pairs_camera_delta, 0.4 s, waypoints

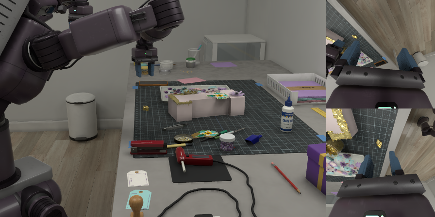R -75 -145 1541, 0 95 31, -92 12 -37, 42. L -326 -309 1522, 1 95 31, -75 -20 63, 94. Camera 514, -1 -95 -31

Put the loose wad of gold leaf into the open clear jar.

R: position x=+3 y=+1 z=+41 rotation rx=+0.0 ry=-6.7 rz=-2.3 | L: position x=+0 y=+0 z=+0
